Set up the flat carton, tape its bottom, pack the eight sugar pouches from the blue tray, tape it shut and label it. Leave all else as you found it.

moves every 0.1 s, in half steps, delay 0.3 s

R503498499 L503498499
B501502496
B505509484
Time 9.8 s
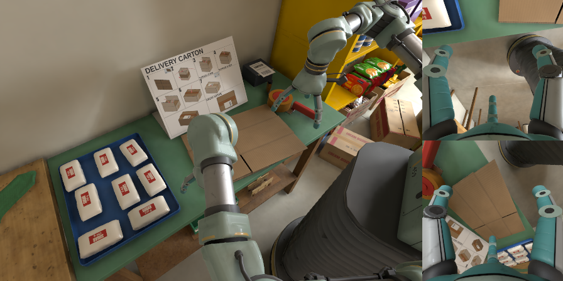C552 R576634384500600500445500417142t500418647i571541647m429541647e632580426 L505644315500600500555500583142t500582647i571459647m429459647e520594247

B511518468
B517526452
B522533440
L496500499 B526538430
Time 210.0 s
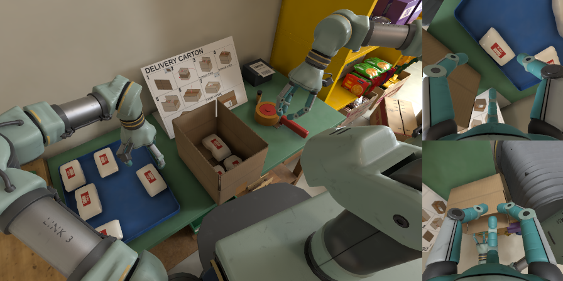C552 R559624370465591476487470406020t500482646i516509647m485509647e644570355 L452649347500600498411499455097t500556647i548471647m451472647e420571288

L499562497
L501534498
hold
hold
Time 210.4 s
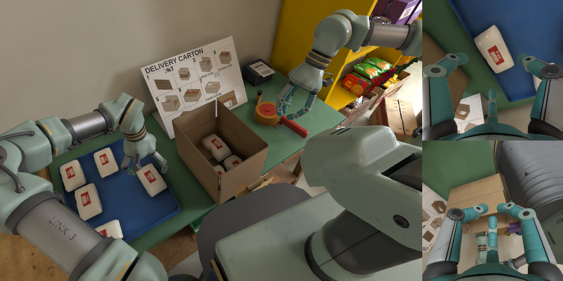C552 R559624370465591476487470406020t500482646i516509647m485509647e644570355 L450662348500600499420499440097t500556647i548471647m451472647e418580290

hold
hold
L503526497500502500500t500505500i504498500m496498500
L504554495500504500500
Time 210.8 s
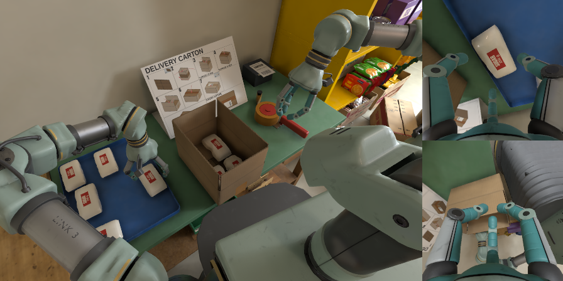C552 R559623370465591476487470406020t500482646i516509647m485509647e644570355 L450667348500600499420499439097t500556647i549471647m451472647e418582291

L504572495e500540519
L501568496e500538517
L494546494e497526508
L485528488e491520495
L478512484e488508485
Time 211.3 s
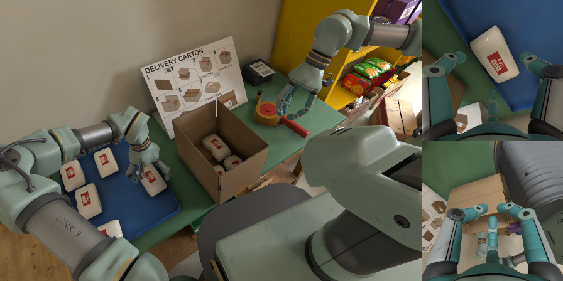C552 R559624370465591476487470406020t500482646i516509647m485509647e644570355 L451673347500600499420499441105t500561647i552470647m448470647e417586292

L475512480500500500500m499501500
L477518481
L482526485m500504500
L486528486i499506501m500506501
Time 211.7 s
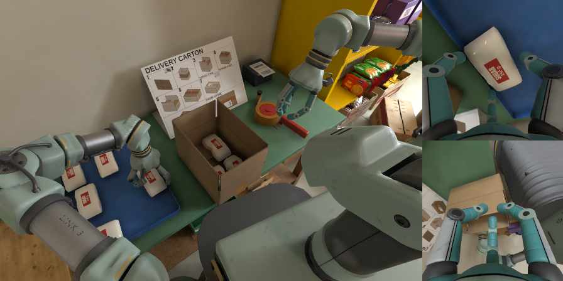C552 R559623370465591476487470405020t500482646i516509647m485509647e644570354 L450678347500600500419500441107t500561647i552468647m448467646e417589292

L490530488i497508501m501507501
Li496509501
Li496511501m501509502
Li496512502
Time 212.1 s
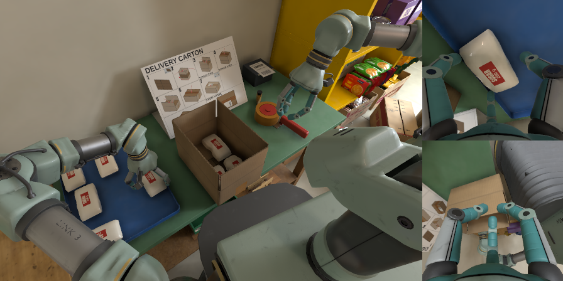C552 R559624370465591476487470406020t500482646i516509647m485509647e643570355 L448679346500600503419502441112t500561647i554462646m447464645e415590290

Li495513502m502510503
Li495515502m502511503
Li494516502m502512503
Lt500498500i498512502m505512502
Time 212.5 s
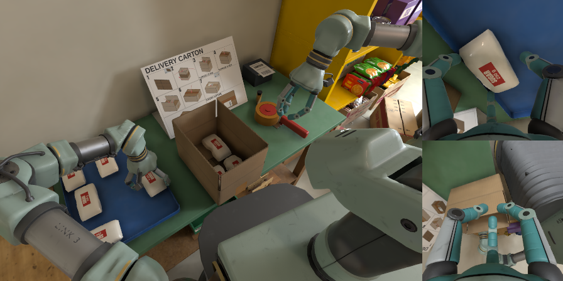C552 R559624370465591476487470406020t500482646i516509647m485509647e643570355 L448679346501600504419504442112t500561647i554462645m447464645e414590289

Lt500490500i499508502m511512502
Li499506501m511511501
Lt500493500i499506501
Lt500497500i499506501m511512501
L493526485t500498500
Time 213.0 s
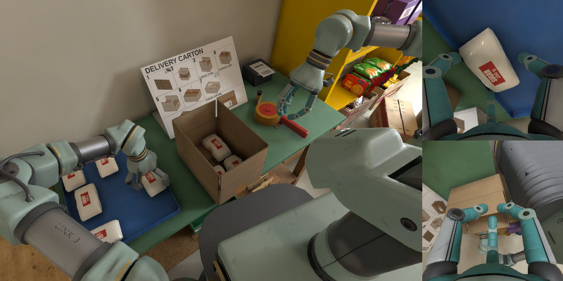C552 R559624370465591476487470406020t500482646i516509647m485509647e643570355 L448679347502600505419504442107t500555647i556462645m449465645e414590289

Lt500497500
Lt500497500
hold
Lt500498500
hold
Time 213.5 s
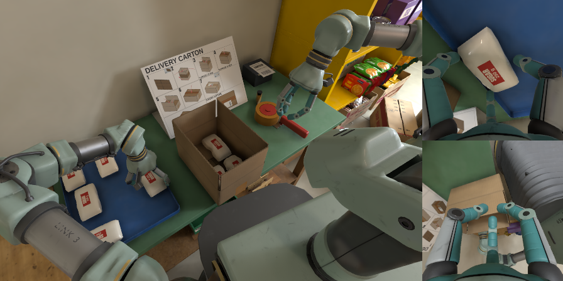C552 R559624370465591476487470406020t500482646i516509647m485509647e643570355 L448679347501600505419504442104t500549647i557462645m450464645e414590289

Lm500507502
Lt500498500
Lt500497500
Lt500497500
Li494510502m506510502
Lt500494499i487514503m513514502
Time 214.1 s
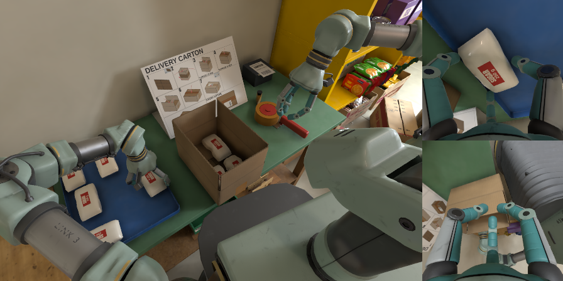C552 R559623370465591476487470405020t500482646i516509647m485509647e643570355 L448679346502600504419504441102t500546647i556461645m449464644e414590289

Lt500489498i480518502m520518501
Lt500488497i478519501m523519500
Lt500490497i477519500m524519499
L490524486t500492498i477520500m522518499
L488510492t500490499i478522500m515512498
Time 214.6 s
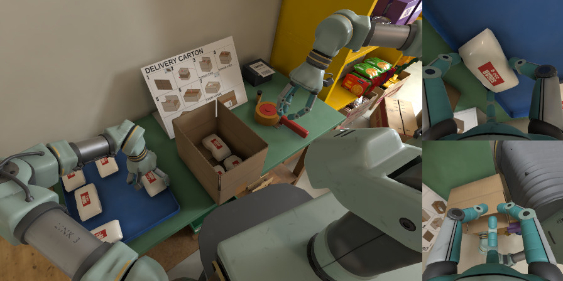C552 R559624370465591476487470406020t500482646i516509647m485509647e643570355 L448679347502600504419504441096t500539646i555462645m449465645e414590289

L488492492i478523500
L490456492
L491418495t500494499i483519500m508506499
L501380498t500495499i490514499m505504499
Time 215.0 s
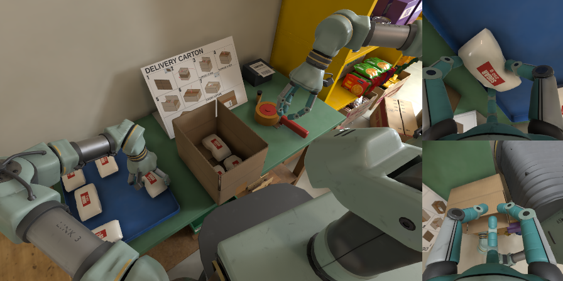C552 R559624370465591476487470406020t500482646i516509647m485509647e643570355 L448680346503600501419503441076t500532645i549462644m464477646e415591290

L515358501500502506500t500493499
L527348501499502510500t500494499i499503500m502503500
L537348503498502512500t500494499i500502500m501503500e547402506
L544350507497502514500t500495499i501501500m501502500e557400512
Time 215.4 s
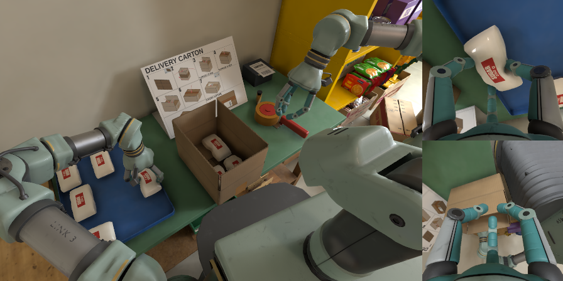C552 R558624370465591476487470406020t500482646i516509647m485509647e643570355 L446672345501600500419500441061t500533646i536477646m467479646e415585288

L549356511497502514500m501503499e566402517
L558370516497500514500
L569388520497500514500i501499500
L584414532498500512500m501502500
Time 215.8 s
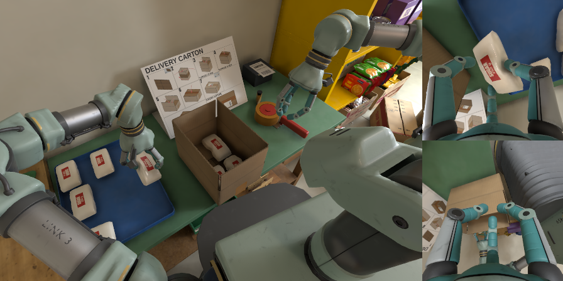C552 R559623370465591476487470406020t500482646i516509647m485509647e644570354 L451649346495600499419496442062t500532647i537478646m464477647e421571287

L597442543497502509500t500514501i499501501m497498501
L608468554497502508500
L585486541498502506500i499501500
L553496523
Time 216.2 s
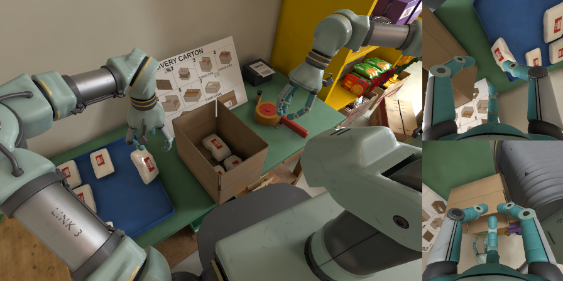C552 R559623370465591476487470406020t500482646i516509647m485509647e644570355 L462629350487599498419488442059t500530646i538478646m466481646e435556294

Lm499500500
L503498499
hold
hold
